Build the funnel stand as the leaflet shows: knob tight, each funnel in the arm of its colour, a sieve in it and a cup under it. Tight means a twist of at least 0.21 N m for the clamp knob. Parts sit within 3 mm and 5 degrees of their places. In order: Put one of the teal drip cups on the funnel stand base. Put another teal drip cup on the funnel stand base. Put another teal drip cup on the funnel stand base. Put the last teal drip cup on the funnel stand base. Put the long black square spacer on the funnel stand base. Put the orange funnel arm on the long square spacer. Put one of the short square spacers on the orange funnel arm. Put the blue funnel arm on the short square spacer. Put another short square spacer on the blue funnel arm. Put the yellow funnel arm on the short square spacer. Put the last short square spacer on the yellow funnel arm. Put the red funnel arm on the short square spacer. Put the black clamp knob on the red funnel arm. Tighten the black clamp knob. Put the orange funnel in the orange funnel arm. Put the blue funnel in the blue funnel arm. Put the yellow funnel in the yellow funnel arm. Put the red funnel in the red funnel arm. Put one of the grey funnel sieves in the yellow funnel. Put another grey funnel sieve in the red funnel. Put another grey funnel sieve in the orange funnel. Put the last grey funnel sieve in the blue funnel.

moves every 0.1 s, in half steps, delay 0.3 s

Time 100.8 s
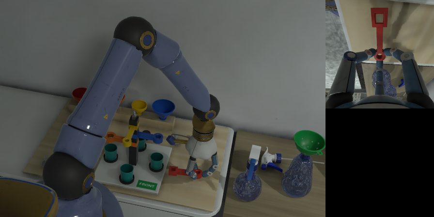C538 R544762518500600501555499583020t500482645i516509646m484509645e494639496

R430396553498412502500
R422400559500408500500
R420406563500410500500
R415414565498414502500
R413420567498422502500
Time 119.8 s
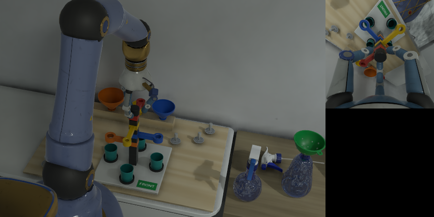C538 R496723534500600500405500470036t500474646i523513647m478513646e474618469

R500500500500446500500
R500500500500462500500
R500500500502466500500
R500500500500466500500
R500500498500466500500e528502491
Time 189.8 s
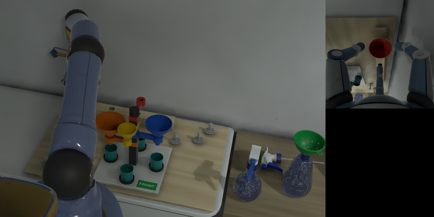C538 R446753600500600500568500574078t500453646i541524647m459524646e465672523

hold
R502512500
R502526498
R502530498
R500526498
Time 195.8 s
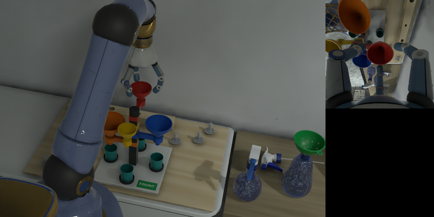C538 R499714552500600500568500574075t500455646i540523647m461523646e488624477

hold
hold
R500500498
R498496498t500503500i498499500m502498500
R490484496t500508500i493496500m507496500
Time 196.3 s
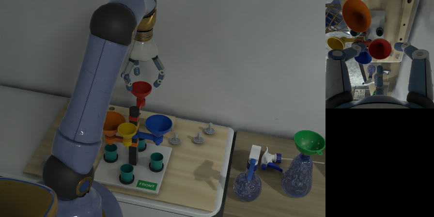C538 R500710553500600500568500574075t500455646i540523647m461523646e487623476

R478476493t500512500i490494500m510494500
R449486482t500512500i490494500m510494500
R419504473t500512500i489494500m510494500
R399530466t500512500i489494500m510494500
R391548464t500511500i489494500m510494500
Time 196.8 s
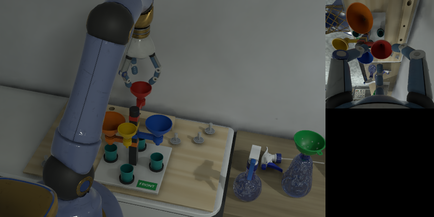C538 R496706551500600500568500574058t500464646i533519647m468519646e486622474

R391562464500500502500t500505500i495497500m504498500
R391568464t500503500i495497500m504498500
R397574464t500502499i497498499m503498499
R399578464t500506498i493496497m507496497
R403582466t500501500i499499500m501500500
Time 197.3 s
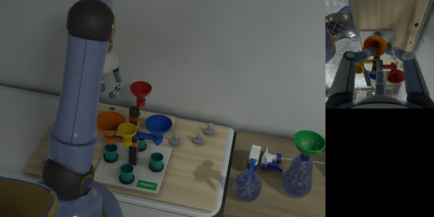C538 R467719542500600500568500574028t500479647i519511647m480512647e475619471

R405586468t500503499i495497498m504498498e486520552
R411590471t500497501i502501501m499501501
R415594471m499501501
R425594473m498501502
R439588478i502501501
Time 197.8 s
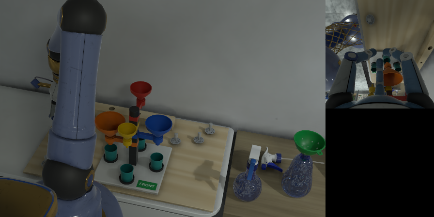C538 R442741534501600500568500574018t500483645i514508645m485509645e470623482

R460568486
R478548493
R492524498500500502500
R498508500
hold
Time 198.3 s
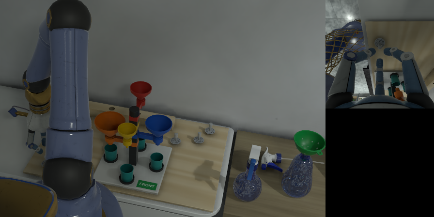C538 R428762529500600500568500574023t500480646i517510647m483510647e460632496

hold
R502514500502498500500
R504528502
R504534502
R504530500
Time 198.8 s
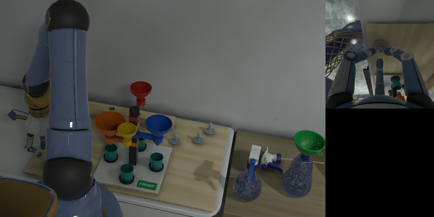C538 R428764529500600500567500574023t500480646i517510647m483510647e459633497

R502518500
hold
hold
hold
Rt500504500i496498500m504497500
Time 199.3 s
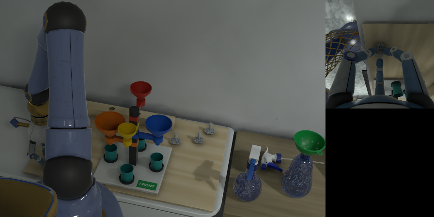C538 R429770530500600500567500574023t500480646i517510647m483510647e457636500

hold
Rt500504500i495498500m505497500
Rt500504500i495497500m505497500
Rt500504500i496497500m505497500
Rt500504501i495497500m505497500
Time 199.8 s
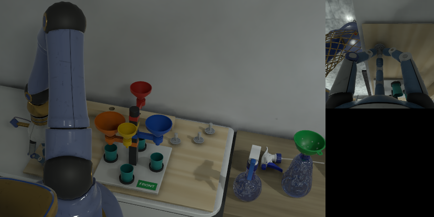C538 R429770530500600500567500574015t500484646i513508647m487507647e457636500

Rt500501500i498499499m502499499
Rt500504498i494497496m506497496
Rt500507495i490494493m510494493
Rt500508495i489493493m512493493
R502492498i489494494m511494494
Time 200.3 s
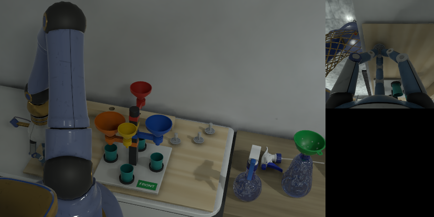C538 R429770530500600500567500574009t500487647i510506647m490506647e457636500

R508478498
R524462495
R546448490
R567432485
R579416483
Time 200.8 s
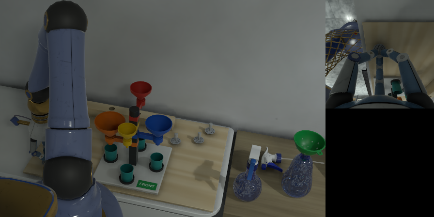C538 R430767529500600501567500574007t500487646i510505646m491505646e458635499

R585406481
R585402481
R585402483
R583402483498500498500
R585402483
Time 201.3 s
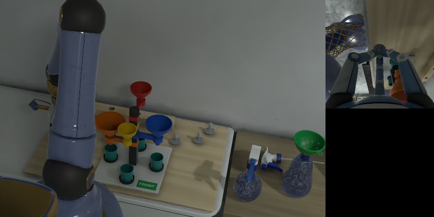C538 R450744525499600501567499574007t500487646i510505646m491505646e472620475

R587402483
R589406481
R591414481
R589436481
R583468483
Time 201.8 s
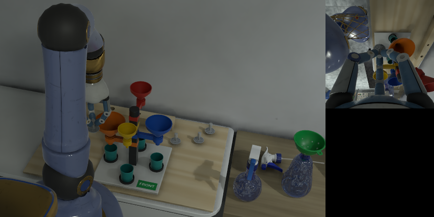C538 R472719520499600502567499574007t500487646i510505646m491505646e464613450

R566500489
R544522494
R524526497
R508514498
hold
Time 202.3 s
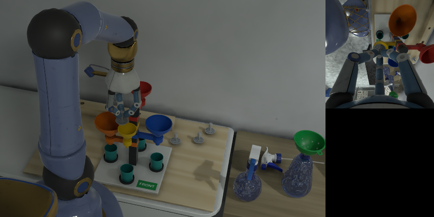C538 R490713516499600501567500574007t500487646i510505646m491505646e464613448

Ri490494494m510493494
hold
R502506502
R504514504
R506524504
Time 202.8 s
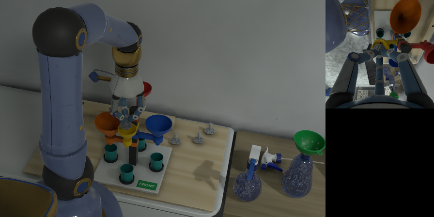C538 R491714515500600501567500574007t500487646i510505646m491505646e465613449

R504532504500500498500
R502532502
R500526500
R500516500
hold
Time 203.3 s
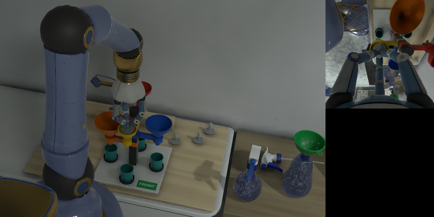C538 R492721516501600500567499574007t500487646i510505646m490505646e469614452

hold
hold
R500502500t500504498i495497497m505497497
Rt500501500i499500500m501500500
Rt500499500i501500500m499500500
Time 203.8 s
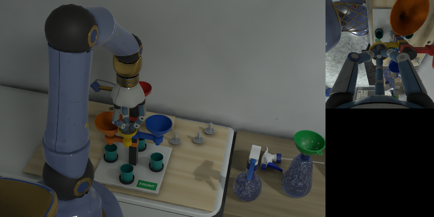C538 R492723516501600501567499574007t500487646i510505646m490505646e470614453

R500498500t500498500i501501500m499501500
Rt500498500i502501500m498501500
R500494500t500497500i502501500m498501500
R502480500t500495500i505503500m494503500
R508466506t500497500m495503500
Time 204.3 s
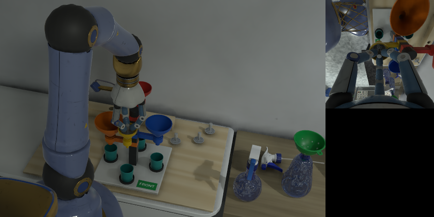C538 R492723517501600501567499574012t500485646i512506647m489506647e470614453

R531462525m496503500
R556468548
R579490569i501501500
R593514582e591530574
R597534586500500500500
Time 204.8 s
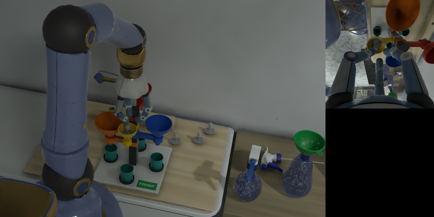C538 R498715521501600501567499574022t500481646i516509647m483509647e472614454

R597544586
R593554582
R589564579t500499500
R587574577502502498500
R581582573
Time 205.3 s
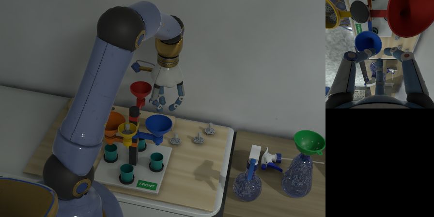C538 R520722540499600499567501574023t500481646i517510647m483510647e491622470

R573592567502500498500
R566598561
R554602548
R541600536
R525580523
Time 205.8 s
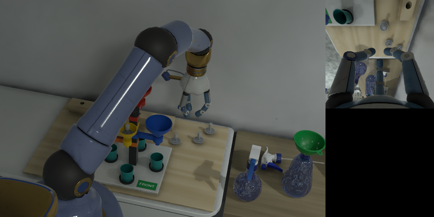C538 R542743558499600499567502574024t500480646i517510647m483510647e509644490

R512556512
R502528504
R500510502
hold
hold
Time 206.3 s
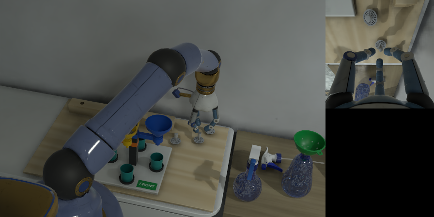C538 R550763565500600500567501574024t500480646i517510647m483510647e516664501

R500512500
R500526502
R500530502
R500526502
R500516500
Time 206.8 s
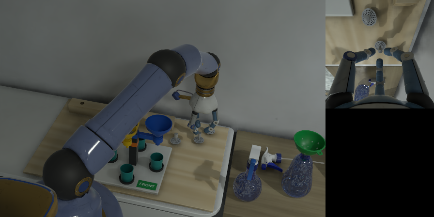C538 R550766565500600500567500574024t500480646i517510647m483510647e516666501

hold
R500500498
hold
Rt500502500i498499500m503498500
Rt500504500i496498500m505497500
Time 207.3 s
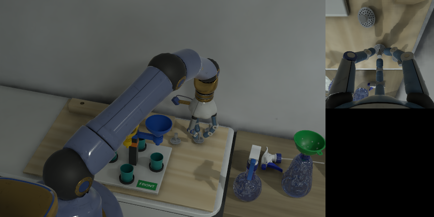C538 R550769566500600500567500574024t500480646i517510647m483510647e517668502

Rt500504500i496498500
Rt500504500i496497500m505497500
Rt500504500i496497500m505497500
Rt500504500i496497500m505497500
Rt500504500i495498500m505497499
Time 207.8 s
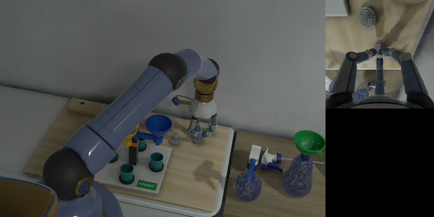C538 R550769565500600500567500574014t500484646i513508647m488507647e517668502

Rt500501499i497499498m504498498
Rt500504497i493496495m508496495
Rt500508496i489494493m512494493
R500496500t500508496m512494493
R500480500m511494493
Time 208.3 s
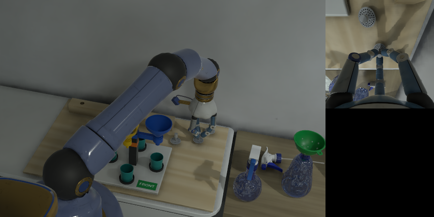C538 R550769566500600500567500574008t500487646i511506647m491505647e517668502

R496458500i489494494
R486430495
R474406493e485436473
R462392489
R452386486
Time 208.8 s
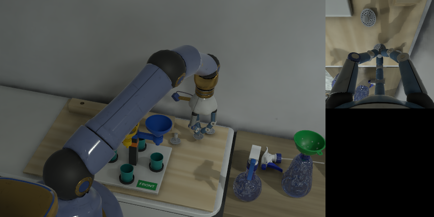C538 R549764565500600500567500574007t500488646i511505646m491505647e516665501

R445386486
R439386484
R433390481498498502500
R429394481
R425396479
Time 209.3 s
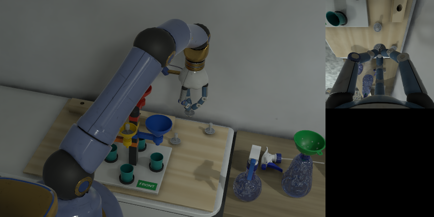C538 R536733562501600501567499574007t500488646i511505646m491505646e506642491

R421402477
R413410477498498500500
R409424476
R415452477
R429484479
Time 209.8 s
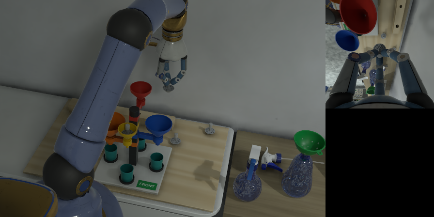C538 R516707557501600501566499575007t500488646i511505646m491505646e492627480

R450512488
R470526493500500502500
R486520497
hold
hold
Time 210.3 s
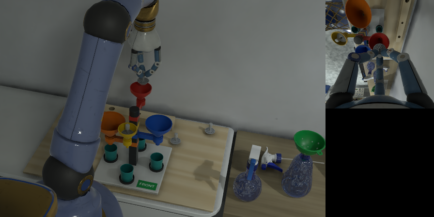C538 R500704553501600500566499575007t500488646i511505646m491505646e484622475

hold
R504510500
R504522500
R504534498e512508506
R502538500e512508506
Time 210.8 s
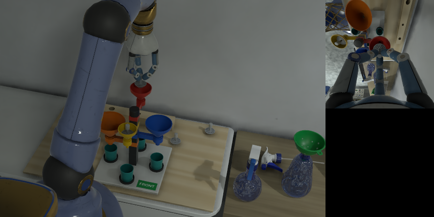C538 R500705553500600500566499575007t500488646i511505646m491505646e484622475

R502534500e510506508
R500526500
R500514498
hold
hold
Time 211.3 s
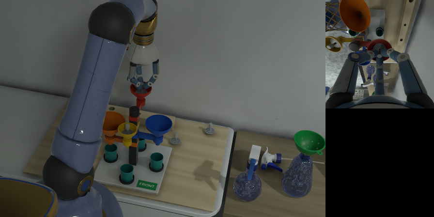C538 R500714553500600500566500575007t500488646i511505646m491505646e487624477

hold
R500500500t500504498i494497497m505497497
Rt500501500i499500500m501500500
Rt500499500i501500500m499500500
R500498500t500498500i502501500m499501500
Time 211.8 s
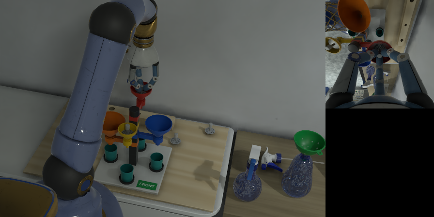C538 R500715552500600500566500575007t500487646i511505646m491505647e487624477

Rt500498499m498501499
R500494500t500497500i502501500
R504480500t500495500i504503500m494504500
R508468500t500497501
R520462503t500498500
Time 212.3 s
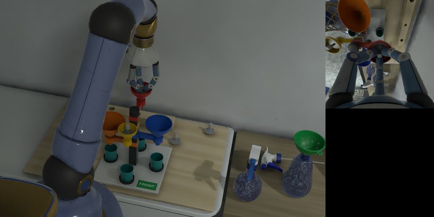C538 R500714552500600500566500575013t500484646i513507647m489506646e487624477

R530462509t500499500
R539470532498498500500t500499500
R546484556498496498500
R551518568500494498500
R554554566500494500500
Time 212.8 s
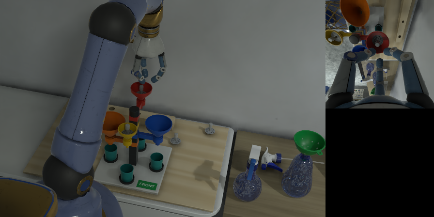C538 R506705555500600500566500575023t500481646i517509647m483510647e488624478

R550588550500492500500
R547610534502490498500
R539620518502490498500
R536622503502490500500e539548524
R532624491502490500500e539544518
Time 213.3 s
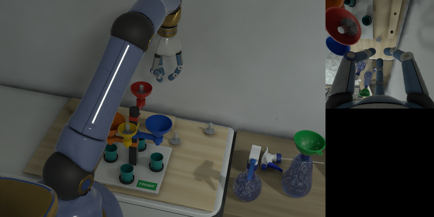C538 R519720569500600499561501579023t500480646i517509647m483510647e498639493

R533620483502492498500e536540513
R527612475502494498500
R521598473502494500500
R515574477
R511550482
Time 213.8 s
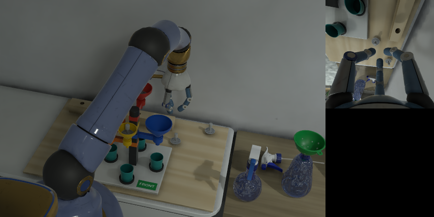C538 R528751567500600499555500584023t500480646i517509647m483510647e507650498

R506524490
R502508496
hold
hold
R498514500
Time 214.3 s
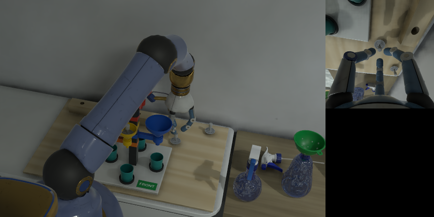C538 R530763563500600500553500584023t500480646i517509647m483510647e510654499

R498528500
R498534500
R498528498
R498516498
hold
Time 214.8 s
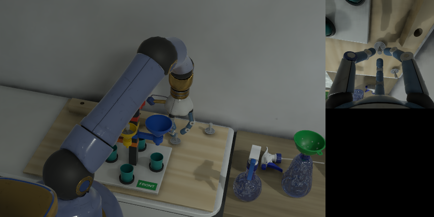C538 R530767563500600500553500585023t500480646i517509647m483510647e511657500

R500500500
hold
Rt500502500i497499500m503498500
Rt500504500i495498500m505497500
Rt500504500i495497500
